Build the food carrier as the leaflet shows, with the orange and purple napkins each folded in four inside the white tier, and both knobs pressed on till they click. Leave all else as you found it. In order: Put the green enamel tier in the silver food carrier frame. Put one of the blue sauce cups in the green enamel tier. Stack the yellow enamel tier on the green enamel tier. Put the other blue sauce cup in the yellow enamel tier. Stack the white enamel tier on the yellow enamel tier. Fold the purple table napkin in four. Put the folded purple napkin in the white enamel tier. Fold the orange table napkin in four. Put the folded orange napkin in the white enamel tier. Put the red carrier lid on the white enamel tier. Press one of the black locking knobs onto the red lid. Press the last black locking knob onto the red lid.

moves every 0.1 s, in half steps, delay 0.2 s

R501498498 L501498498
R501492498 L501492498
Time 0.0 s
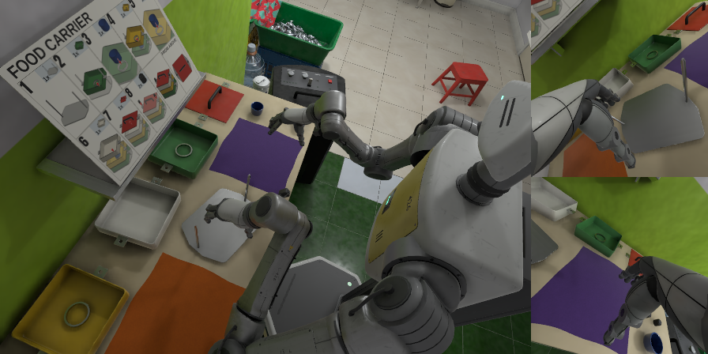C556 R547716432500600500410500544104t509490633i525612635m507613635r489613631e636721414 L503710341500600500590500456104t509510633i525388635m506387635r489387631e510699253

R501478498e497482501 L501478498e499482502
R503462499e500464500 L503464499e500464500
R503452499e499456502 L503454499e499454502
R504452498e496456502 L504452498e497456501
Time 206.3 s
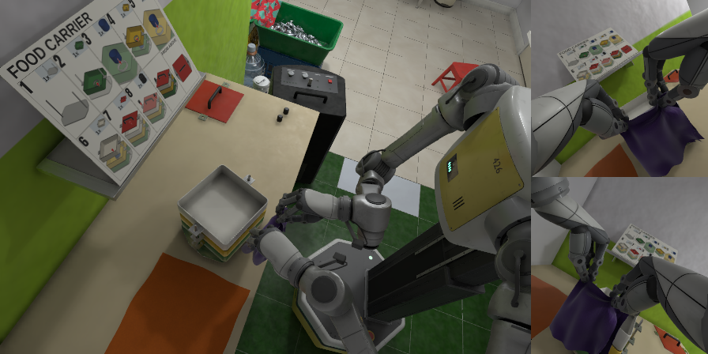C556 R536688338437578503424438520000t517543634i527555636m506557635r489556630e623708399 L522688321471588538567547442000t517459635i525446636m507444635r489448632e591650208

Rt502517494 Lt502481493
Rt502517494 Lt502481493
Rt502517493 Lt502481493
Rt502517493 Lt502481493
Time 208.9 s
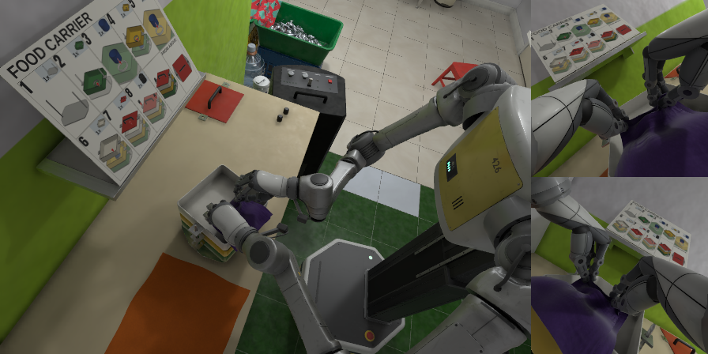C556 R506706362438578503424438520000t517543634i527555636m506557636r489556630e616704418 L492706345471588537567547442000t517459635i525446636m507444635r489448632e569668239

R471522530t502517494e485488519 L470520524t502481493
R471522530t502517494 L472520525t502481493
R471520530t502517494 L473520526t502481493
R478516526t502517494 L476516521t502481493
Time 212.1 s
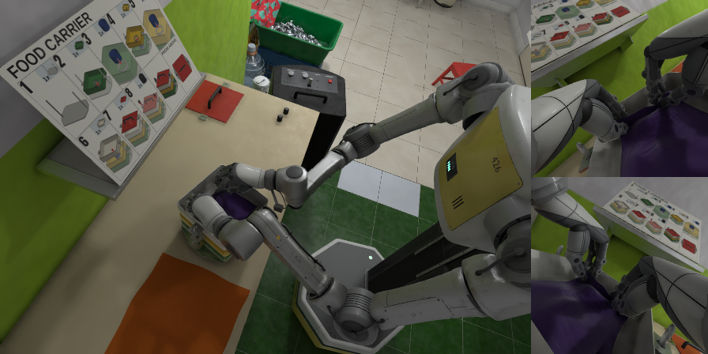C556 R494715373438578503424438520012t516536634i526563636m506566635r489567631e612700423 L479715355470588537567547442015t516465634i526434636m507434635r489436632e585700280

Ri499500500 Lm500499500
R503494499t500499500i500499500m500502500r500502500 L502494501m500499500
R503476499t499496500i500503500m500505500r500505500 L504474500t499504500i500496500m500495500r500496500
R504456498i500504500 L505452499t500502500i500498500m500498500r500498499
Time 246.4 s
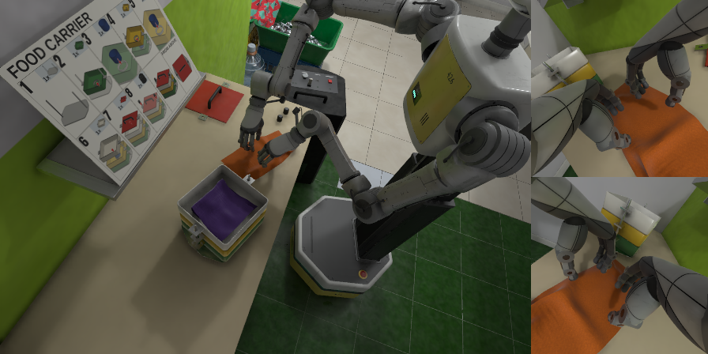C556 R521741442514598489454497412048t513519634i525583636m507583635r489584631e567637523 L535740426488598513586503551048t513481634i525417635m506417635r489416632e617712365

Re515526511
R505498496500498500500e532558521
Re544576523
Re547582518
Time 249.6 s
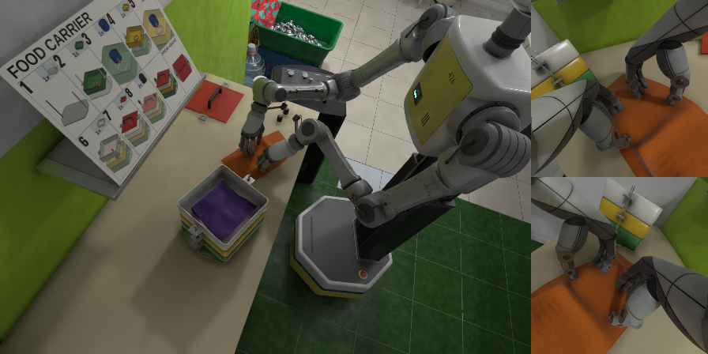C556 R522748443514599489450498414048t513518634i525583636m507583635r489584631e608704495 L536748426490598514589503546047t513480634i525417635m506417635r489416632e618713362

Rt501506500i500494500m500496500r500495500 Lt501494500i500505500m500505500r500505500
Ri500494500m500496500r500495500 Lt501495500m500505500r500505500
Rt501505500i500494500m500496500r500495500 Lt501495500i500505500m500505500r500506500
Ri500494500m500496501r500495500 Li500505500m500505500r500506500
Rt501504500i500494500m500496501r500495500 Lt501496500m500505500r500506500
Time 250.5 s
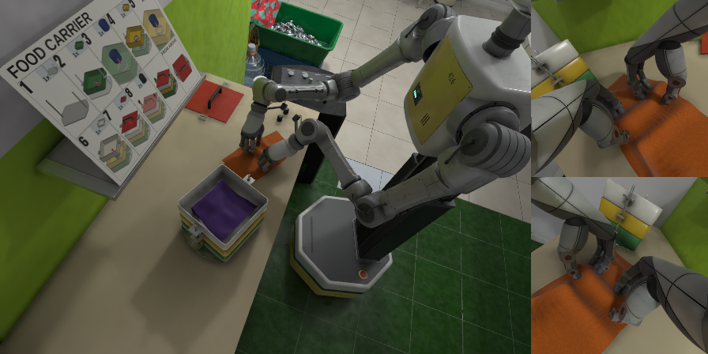C556 R522748443513599489450497414030t514526634i525569636m507575635r489572631e608704495 L536748426490598514589503546030t515473634i525428635m507427635r489430632e618713362

Rt501505500i500493499m499495500r500495500 Lt501495500i500505500m500505500r500506500
Rt501505500i500493499m499495500r500495500 Lt501495500i500505500m500505500r500506500
Rt501505500i499493499m499495500r500495500 Lt501495500i500505500m499505500r500506499
Rt501505500i499494500m500495500r500495500 Lt501495500i500505500m499505500r500506499
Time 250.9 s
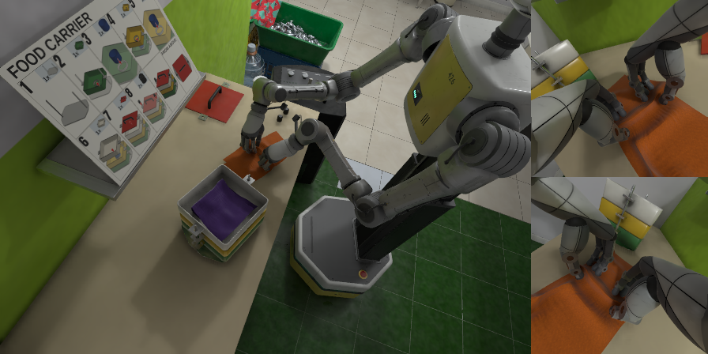C556 R522748443513598489450497414020t515530634i525562636m507570635r489566632e609704495 L536748426489598514589503546019t515468634i525434635m507432635r489437632e618713362

Rt501504500i500495500r500494500 Lt501495500i500505500m499506500r500506500
Rt501505500i500495499m500495500r500494500 Lt501495500i500505500
Rt501505500i500495499r500494500 Lt501495500i500506500m500506500r500505500
Rt501505500m499500500r500494500 Lt501495500i500506500m500506500
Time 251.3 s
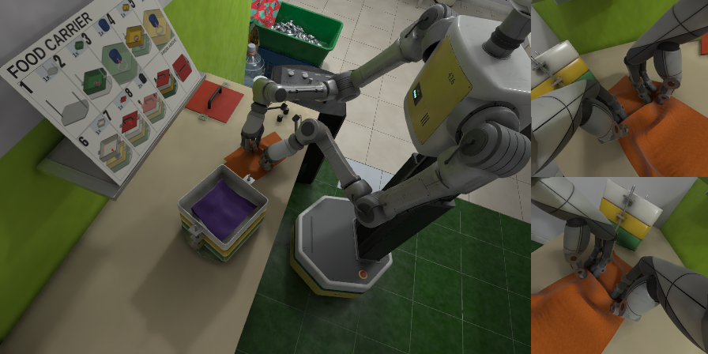C556 R522748442513598489450497414009t516535634i525556636m507566635r489559632e609704495 L535748426489598514589504546009t516463634i525439636m507436636r489444632e618713362

Rt501506500r500495500 Lt501494500i500507499m500506499
Rt501506500 Lt501493500i499507498m499502499r500502500
Rt500503499r500499499 Lt501497499i499505499m499503499
Rt501510497i498494498m500498500r500499499 Lt501489496i498508497m499506498
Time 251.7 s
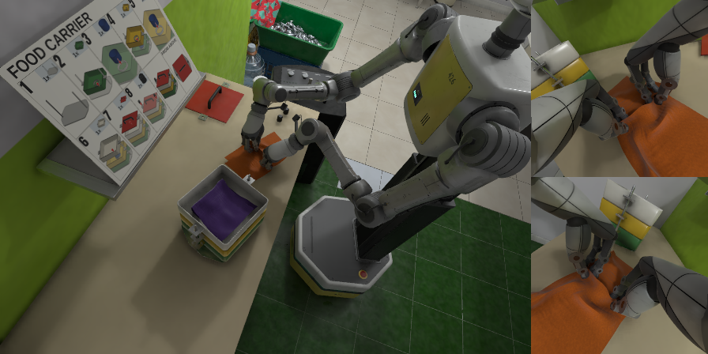C556 R522748443513598489450497414005t516539635i525553636m506565635r489553632e609704495 L536748426489598514589504546003t517461635i526443636m507439636r489448631e618713362

Rt502516494i497490496m500495499 Lt502483494i497512496m500508498
R502504501t502520493i497488495m500494498 Lt503478492i497513495m500509497
Rt502519493 Lt503477492
Rt502519493 Lt503478492
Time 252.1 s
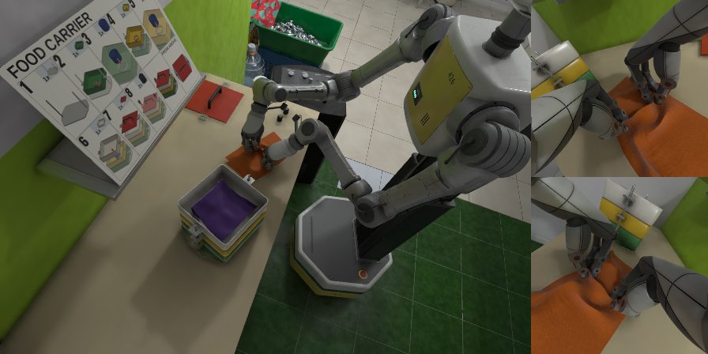C556 R522748443513598489450497414002t517540635i525553635m506564635r489552631e609704495 L535748426489598514589504546001t517461635i526446636m507441636r489449632e618713362

R502490501t502518494 L504494498t503478492i495511495
R502472501t502517494m500499500 L504474498t503478492e491496499
R500462500t501516494 L501462498t503478493
R503462499t501516494i494489495r500499500 L501464498t502482495i498508497m499505498
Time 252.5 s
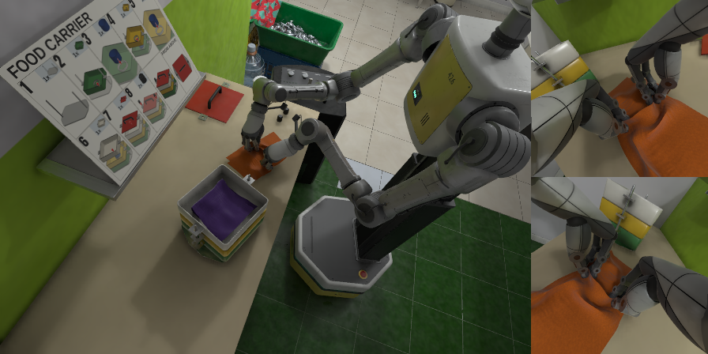C556 R522747443514598489450497414000t517543634i528553635m506559633r489552631e609704496 L536747426489598514589503546000t517461635i525447635m507442636r489449632e617712362

R504474498t501516494 L503476499t502487496i499506498m499504498
Rt501516494m500499500 L503488499t502487496
Rt501515494 L501496498t502487496
Rt501515494 Lt502487496
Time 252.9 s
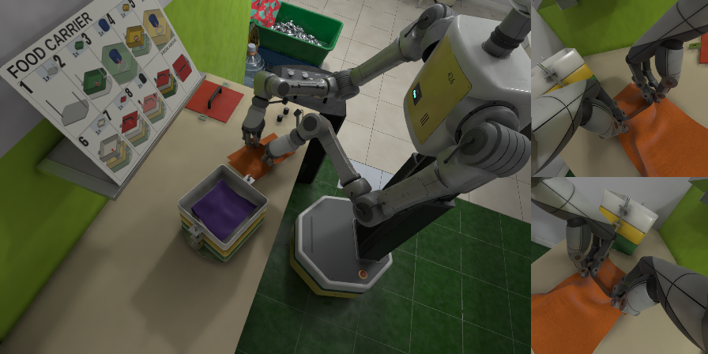C556 R522741443513599489449497414000t518545634i526555636m506560634r489551631e608703497 L536741426489598514589503546001t517461636i525446636m507442636r489449632e617712363

R501498498t501515494 Lt502487496
Rt501515494 Lt502487496
Rt501515494 Lt502487496
R500498500t501515494 Lt502487496
Rt501515494 Lt502487496
Rt501515494 Lt502487496
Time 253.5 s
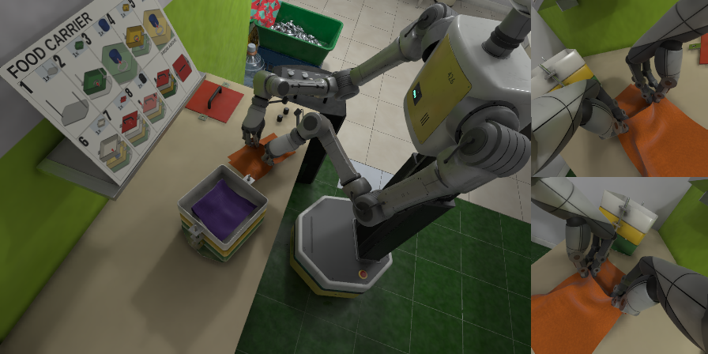C556 R522741443514598489450497414000t518545634i525555636m506560634r489551631e608703497 L536741426489598514589503546001t517461635i525446636m507442636r489449632e616712363

Rt501515494 Lt502487496
Rt501515494 Lt502487496
R503494499t501515494 L501494498t502487496
R503474499t501515494 L501474498t502487496
R503454499t501515494 L503454499t502487496
R505440499500502500500t501515494e490496501 L504440498t502487496
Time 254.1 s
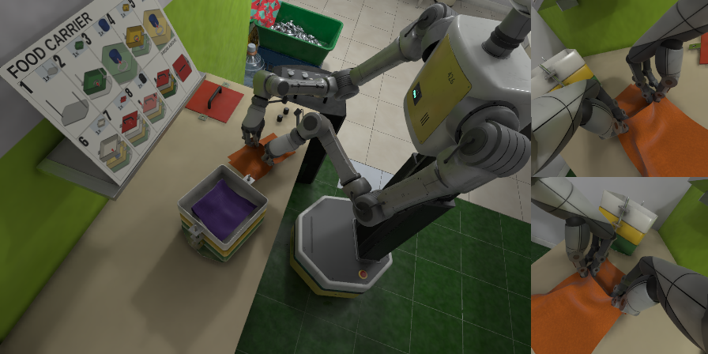C556 R522740443514598489449497414000t518545634i525555636m506560634r489551631e607703497 L536740426490598514589503546001t517461635i525446636m507442636r489449632e616712363

R510434499499504502500t501515494e493498500 L506434497499502502500t502487496
R516428500498506503500t501515494e500498504 L514430496498506503500t502487496e481494501
R525424501497510505500t501515494 L519424495500510504500t502485496i498508497e483494497
R537422500496516507500t501515494 L526422492499514506500t502483495i498509497m500505498e486496492
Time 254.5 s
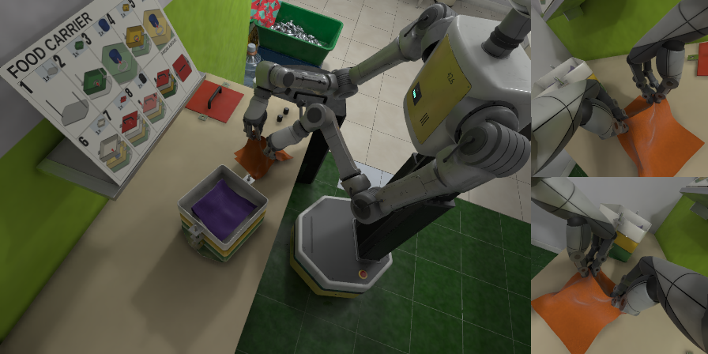C556 R523726443512599488448496415000t518545634i525555636m506560634r489551631e607702498 L536726426489598514589504545001t517461635i525446636m507442636r489449632e613711365

R546426501497520510500t501515494 L533426491498518508500t502482494i497510496e489498487
R555438501495524513500t501515494 L538438490499522509500t502480493i497511495m500506497e494500478
R562454501493526512500t501515494 L540454491498522511500t503478492i496512495m499507496
R556472500494522510500t501515494 L535470490498520511500t503477492
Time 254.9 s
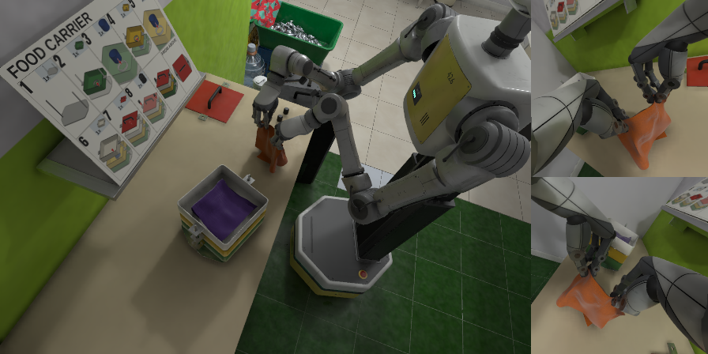C556 R531710444503599484437490423000t518545634i525555636m506560634r489551631e616706498 L542710425485598515594509534001t517461636i525446635m507442636r489449632e612711362

R545484498497518510500t501515494 L530484492500518507500t502480493i497510496m499506497
R531494499498514508500t501515494 L522494494500512504500t502481494i498510496
R519498499498508503500t501516494 L514496496499508502500t502487496i499507497m500504498
R509498501t501516494 Lt502487496
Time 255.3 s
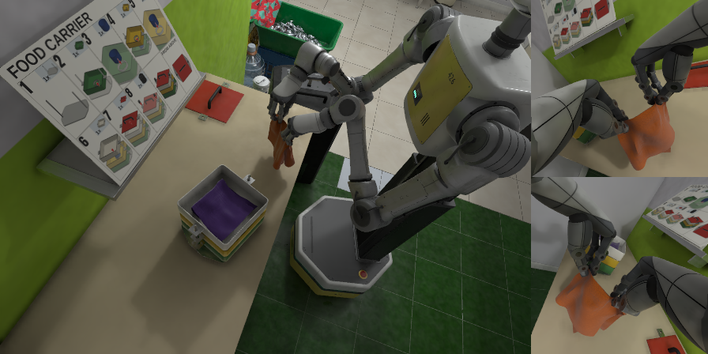C556 R541704444492598481427481434000t518544634i525555636m506560634r489551631e629711496 L549704423480597517597516520000t517461636i525446635m506442636r489449632e614712355

Rt501516494 Lt502487496
R501498498500500500500t501516494 Lt502486496
Rt501516494 Lt502486496
R504498498t501516494 Lt502486496
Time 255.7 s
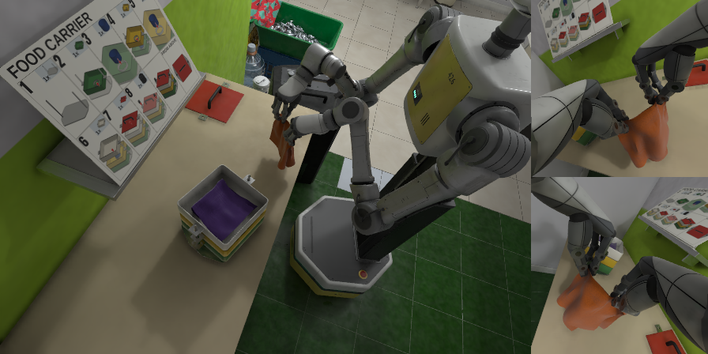C556 R542704444490598480426480436000t518544634i525555636m506560634r489551631e630711495 L550704423481597517597517517001t516462636i525447635m507442636r489449632e614712355

Rt501516494 Lt502486496 B499505499
Rt501516494 Lt502486496 B498515496
Rt501516494 Lt502486496 B496527492
Rt501516494 L503498488502500501500t502486496 B494537489
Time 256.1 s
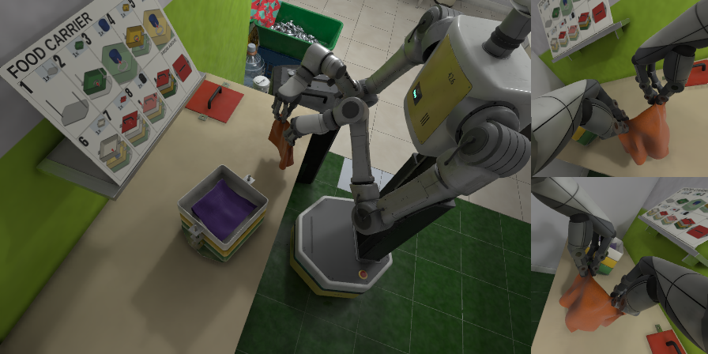C556 R543704444490597480425479437000t518544634i525555636m506560634r489551631e631711492 L550704423481597516597517517001t516462636i525447635m507442636r489449632e614712352

Rt501516494 Lt502486496 B493547487
Rt501515494 Lt502486496 B492555485
Rt501515494 Lt502486496 B492560484
Rt501516494 Lt502486496 B491562483
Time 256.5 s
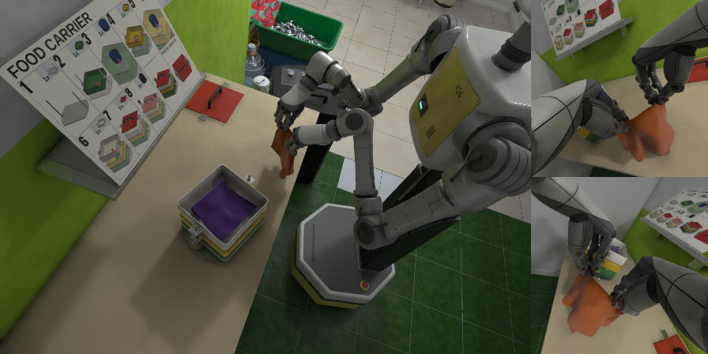C556 R546704429490598480423480439000t518544634i525556636m506560634r489551631e636711473 L552704408481597517598517514001t516462636i525447635m507442636r489449632e613712334

Rt501516494 Lt502486496 B491562482
Rt501516494 Lt502486496 B491560483
Rt501515494 Lt502486496 B492556484
Rt501515494 Lt502486496 B493549486
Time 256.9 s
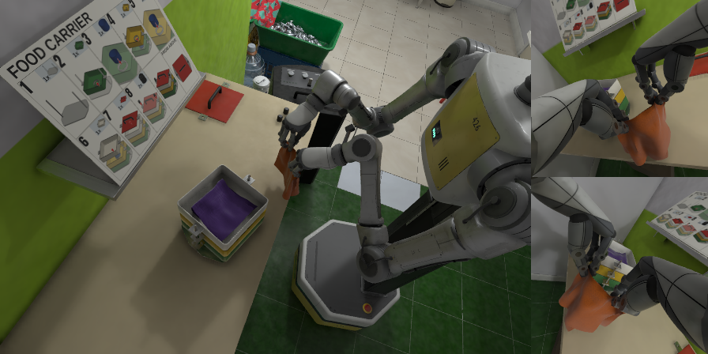C556 R548704408489598481420480443000t518544634i525556636m506560634r489551631e641711448 L554704386482597519598517509001t516462636i525447635m507442636r489449632e611712309

Rt501516494 Lt502486496 B494540489
Rt501516494 Lt502486496 B496529492
Rt501515494 Lt502486496 B497518495
Rt501515494 Lt502486496 B499507498
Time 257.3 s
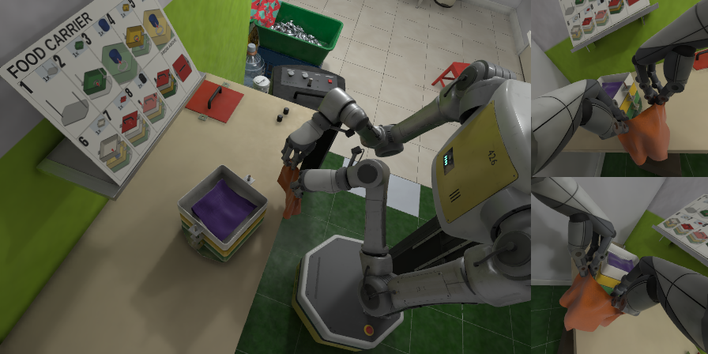C556 R550704391488598482418480447000t518544634i525556636m506560634r489551631e643711430 L554704369483596520598517505001t516462636i525447635m507442636r489449632e609712293

Rt501515494 L503498506t502486496
Rt501516494 Lt502486496
Rt501516494 Lt502486496
Rt501516494 Lt502486496
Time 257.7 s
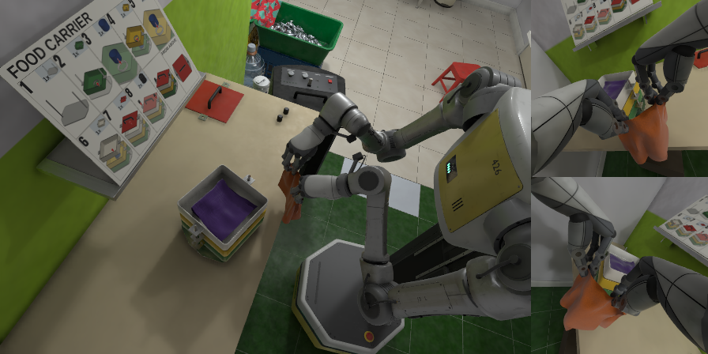C556 R550704390488598482418480447000t518544634i525556636m506560634r489551631e644711428 L554704368483597519599517504001t516462636i525447635m507442636r489449632e608712292

Rt501515494 Lt502486496
Rt501515494 Lt502486496
Rt501516494 Lt502486496
Rt501516494 Lt502486496
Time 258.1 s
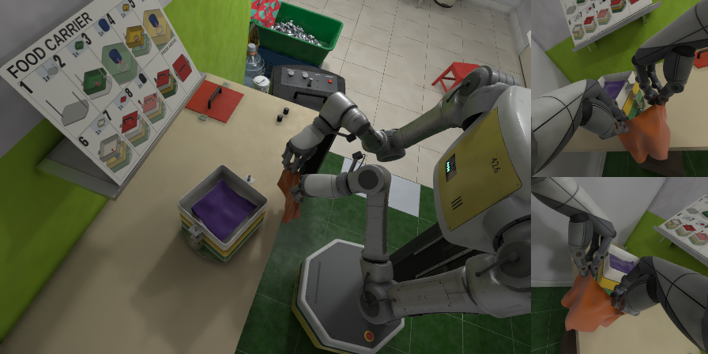C556 R550704390488598482418480447000t518544634i525556636m506560634r489551631e644711428 L554704368483597519598517504001t516462636i525447635m507442636r489449632e608712292

Rt501516494 Lt502486496
Rt501515494 Lt502486496
R501496494499502502500t501515494 L500496493500502500500t502486496
R499492478500508504500t501516494 L490492481500508504500t502486496
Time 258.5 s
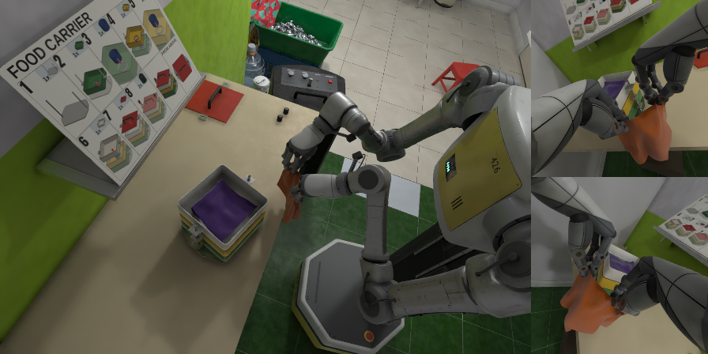C556 R550704390488598482418480447000t518544634i525556636m506560634r489551631e644711428 L554704368483597519599517504001t516462636i525447635m507442636r489449632e608712292

R494488462499516509500t501516494e504506477 L480486466500514507500t502486496
R490484448497522512500t501516494e505504484 L471482451501520510500t502486496
R488482440495526516500t501516494e503504483 L466482443500522512500t502486496
R488480437495528516500t501516494e500506479 L465480441500524512500t502485496
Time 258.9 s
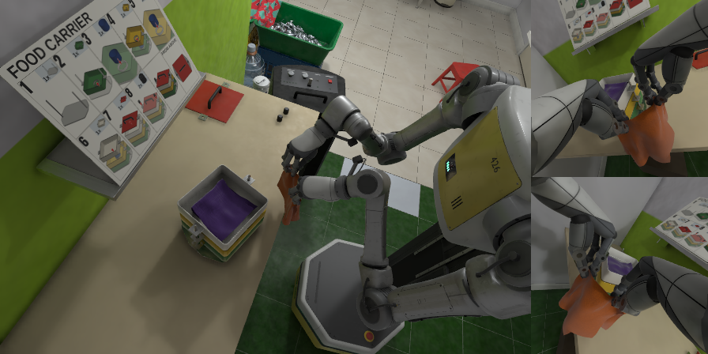C556 R548702384482597482414475455000t518544634i525556636m506560634r489551631e645712424 L551702363481596521598520496001t516462636i525447635m507442636r489449632e605711282

R489480438495526516500t501516494e496504475 L464480442502524513500t502483495i498507497
R489480438495526516500t501516494e491504472 L465480445502524513500t502481494i498508497m499505498
R489482438497526517500t501516494e485502470 L466480443500524512500t502480493i497509496m499506497
R489480438497526517500t501516494e480500470 L464480442500524512500t503478492i497510496
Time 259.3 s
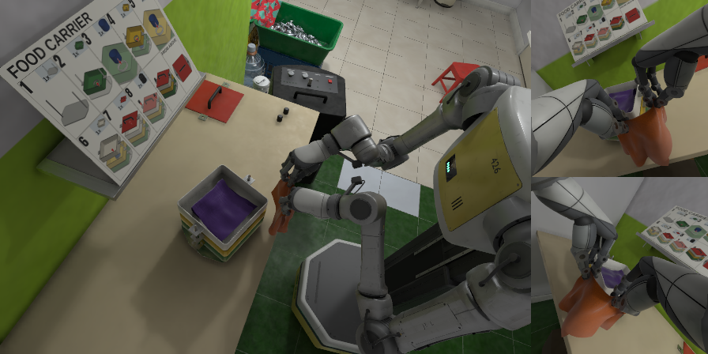C556 R544698369466593485410463476000t518544634i525556636m506560634r489551631e643713419 L541698349476594525592530477001t516462636i525447635m507442636r489449632e601705260

R488482440495526516500t501516494e474498469 L465480445500524512500t503476492i497511496m500507497
R488482440495526516500t501516494e465496468 L465480445502522513500t503476492
R487482442495526516500t501516494e457494471 L465480445502522513500t503477492
R489480443495528516500t501516494e451488469 L465480445500524512500t503477492
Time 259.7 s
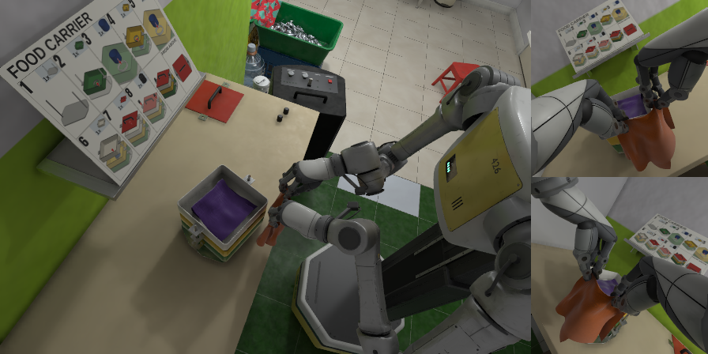C556 R541694357454588490412453493000t518544634i525556636m506560634r489551631e638713411 L534694339474592529585537462000t517461636i526447635m506442636r489449632e599694238

R489480443495526516500t501516494e460490454 L466480446500524512500t503477492
R490484448496522514500t501516494e473492443 L470482453501520510500t503477492
R493486457496518511500t501516494e472490456 L476484461501516510500t503477492
R495488472498514508500t501516494e470488476 L484486475500512507500t503477492
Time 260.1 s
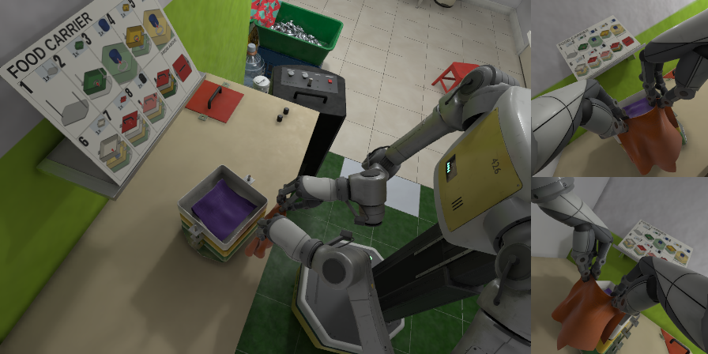C556 R537690345442582498419443512000t518544634i525556636m506560634r489551631e629711401 L526690326471589534573544448000t517461636i526446636m507442636r489449632e599679220

R497492485499508506500t501516494e475490488 L490490485500508504500t503477492
R500496496t501516494e486496496 Lt502480493i496511496
Rt501516494e494498499 Lt502485496i497508497m500505498
Rt501516494 L503498502t502487496i497507497
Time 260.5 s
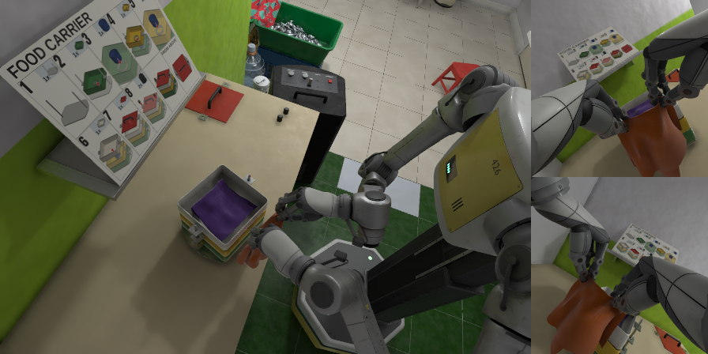C556 R536688339437578502424438520000t518544634i525556636m506560634r489551631e625709398 L522688321470588537567547442000t517461636i526446636m507442636r489449632e599672215

Rt501516494 Lt502487496
Rt501516494 Lt502486496
Rt501516494 Lt502486496
R502500504t501516494 L502500504t502485496
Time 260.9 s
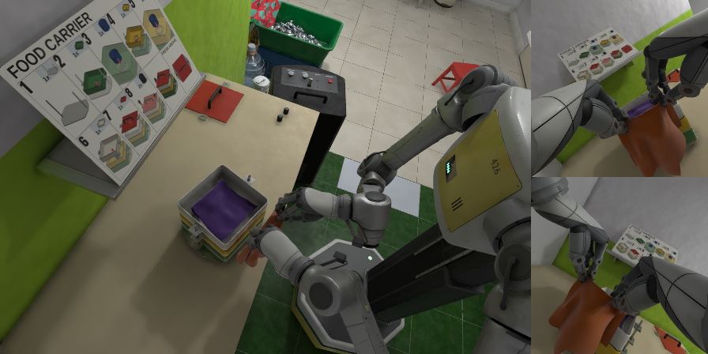C556 R536688339437578502424438520000t518544634i525556636m506560634r489551631e625709398 L522688321470588537567547442001t516462636i525447635m507442636r489449632e599672215

Rt501516494 L503500506t502485496
R502500504t501516494 Lt502485496
Rt501516494 Lt502485496
R503498502500502500500t501516494 Lt502485496
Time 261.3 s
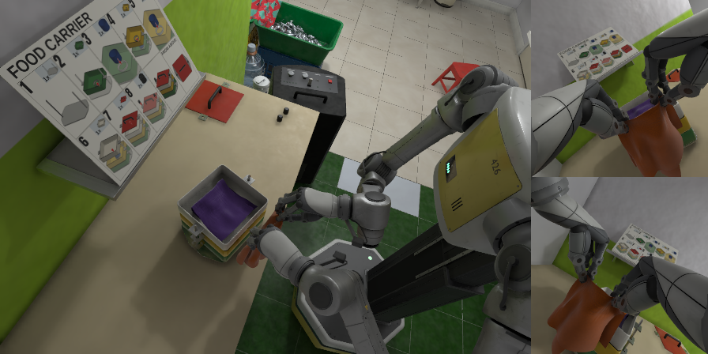C556 R536688339438578502424438520000t518544634i525556636m506560634r489551631e625709398 L522688322470588537567547442001t516462636i525447635m507442636r489449632e599673215

Rt501516494 Lt502485496
Rt501516494 Lt502485496
Rt501516494 Lt502485496
Rt501516494 Lt502485496
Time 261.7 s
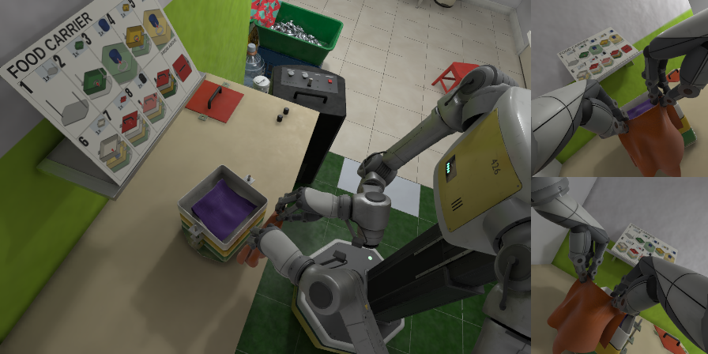C556 R536688339438578503424438520000t518544634i525556636m506560634r489551631e625709398 L522688321470588537567547442001t516462636i525447635m507442636r489449632e599673215

Rt501516494 Lt502485496
Rt501516494 Lt502485496
Rt501516494 Lt502485496
Rt501516494 Lt502485496
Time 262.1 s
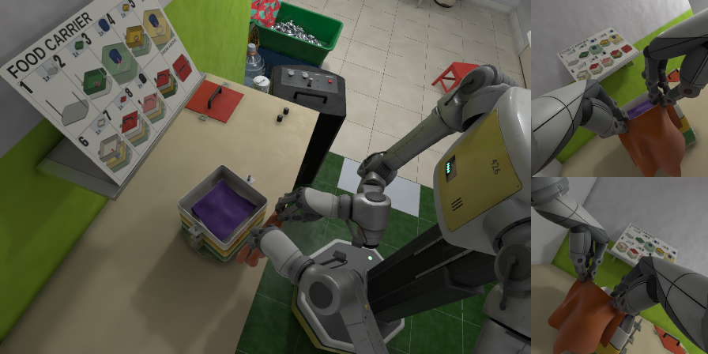C556 R536688339438578503424438520000t518544634i525556636m506560634r489551631e625709398 L522688322470588537567547442001t516462636i525447635m507442636r489449632e599673215

Rt501516494 Lt502485496
Rt501516494 Lt502485496
Rt501516494 Lt502485496
Rt501516494 Lt502485496
Rt501516494 Lt502485496
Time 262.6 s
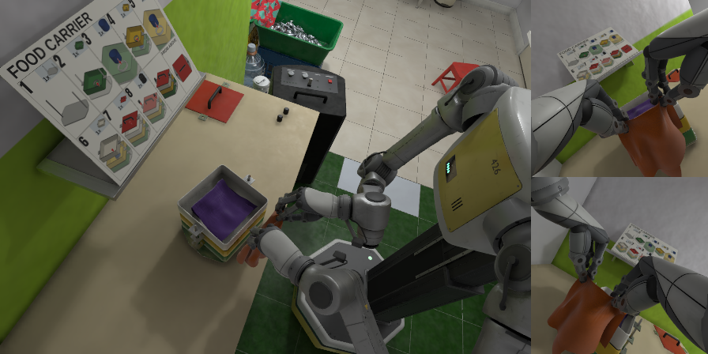C556 R536688339438578503424438520000t518544634i525556636m506560634r489551631e625709398 L522688322470588537567547442001t516462636i525447635m507442636r489449632e599673215

R502482501t501516494e475490507 L503482502t502485496
R502456501498500499500t501516494e443476511 L503456502t502485496
R498432508498500496500t501516494e422464511 L500432507t502485496
R493416517499502495500t501516494e409452510 L495416516500502500500t502485496m499505498
R484420537499502495500t501516494e419452516 L485420535t502485496
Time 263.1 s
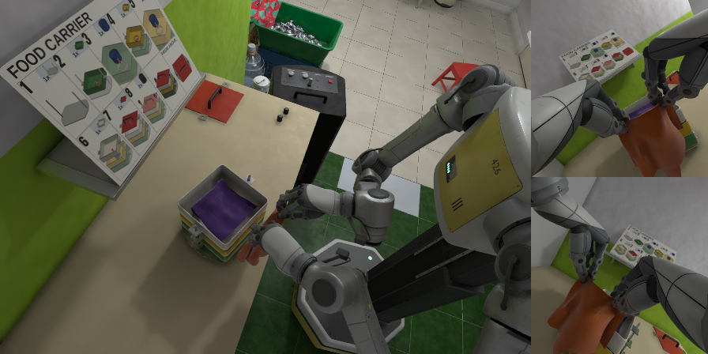C556 R536680339438579502423439521000t518544634i525556636m506560634r489551631e615705400 L522680322470588537567547442001t516462636i525447635m507442636r489449632e595668214

R471436559499502495500t501516494e447466527 L473438556t502485496
R461458577499502495500t501516494e472480537 L463460576t502485496
R458476584500502496500t501516494e484488548 L459476583
R457484586499502497500t501516494e490490554 L458484584t502484495
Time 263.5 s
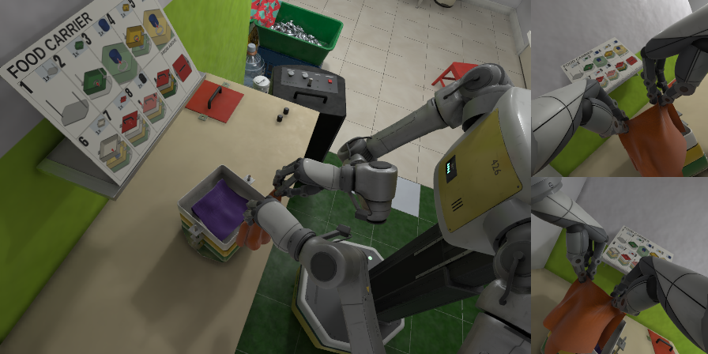C556 R529666351442582502421443522000t518544634i525556636m506560634r489551631e602697406 L515667333471588537567547442001t516462636i525447635m507442637r489449632e579664223

R457486583499502497500t501515494e491488555 L459486583t502482494i498507497m500506497
R462488575499502497500t501515494e487480562 L463486576t503480494i498508497
R468488564499502497500t501515494e488478558 L470488564t503478493i498509497m499507497
R477490549t501515494e493486540 L478492547t503477492i498510496
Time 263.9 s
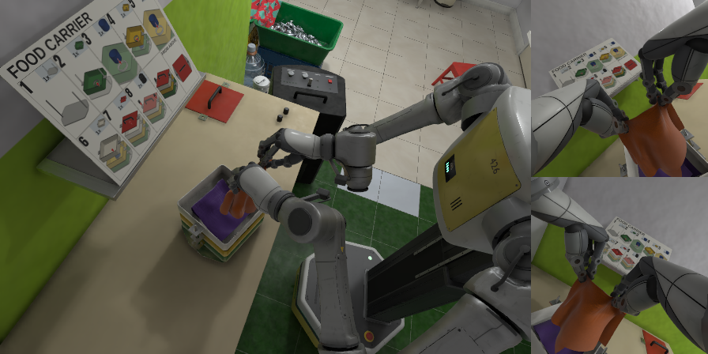C556 R519664369445584502419446523000t518544634i525556636m506560634r489551631e600694418 L506664351471588537567546442000t516462636i525447635m507443636r489449632e564666240

R487492531t501515494 L487494531502502501500t503476491i497512495m499508496
R494496518500500500500t501516494 L495496516t503479493i496511496m500507497
Rt501516494 L500496504t502484495i497508497m500505497
Rt501515494 Lt502486496i497507498m500505498
